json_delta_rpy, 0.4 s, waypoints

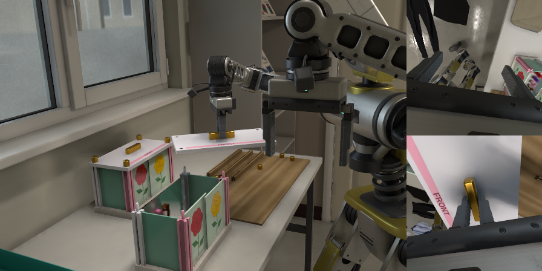R 347 -286 286, 0 0 -100, -9 -100 0, 16. L 380 300 413, 0 0 -100, 71 -71 0, 110. Base. Camera 686 859 626, -23 -93 -28, -97 25 -4

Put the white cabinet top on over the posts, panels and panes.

{"right": {"position": {"x": 56.1, "y": 73.2, "z": 21.2}, "rotation": {"roll": 0.0, "pitch": -0.4, "yaw": 25.1}, "grip": 0.00}, "left": {"position": {"x": -0.3, "y": 0.2, "z": 0.1}, "rotation": {"roll": -0.1, "pitch": 0.0, "yaw": 0.0}}, "base": {"forward": -0.1, "left": 0.0, "turn_left": 0.0}}
